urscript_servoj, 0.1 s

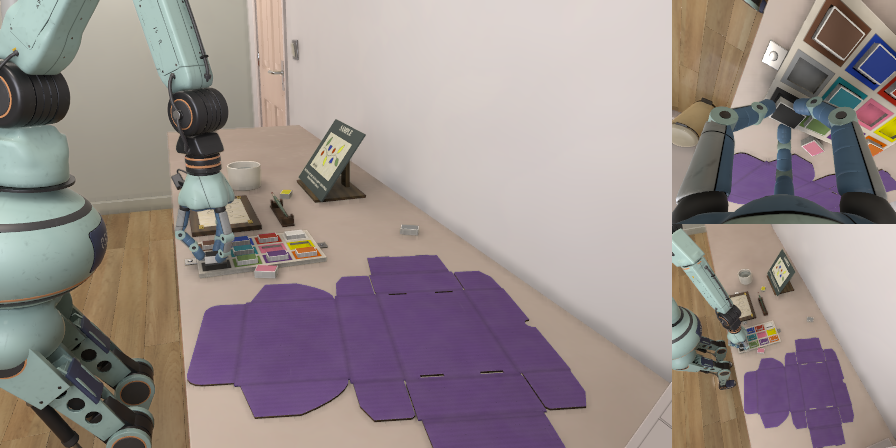R joints 36 25 129 13 19 -49, 279 -225 38, 0 0 -100, 100 0 0, 27, tips 0 -20 146, 18 11 147, -20 12 147. Torso joints 278. Base. Camera 237 -1127 418, 28 89 -35, 96 -30 0
servoj([0.6360, 0.4411, 2.2578, 0.2333, 0.3385, -0.8493])
rq_move(206)
set_thumb([0.000, -0.020, 0.146])
set_index([0.018, 0.011, 0.147])
set_middle([-0.020, 0.012, 0.147])
set_torso([0.278])
set_base([0.000, 0.000, 0.0000])

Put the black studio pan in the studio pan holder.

servoj([0.6354, 0.4408, 2.2576, 0.2324, 0.3390, -0.8481])
rq_move(233)
set_thumb([0.000, -0.017, 0.145])
set_index([0.013, 0.008, 0.145])
set_middle([-0.015, 0.011, 0.145])
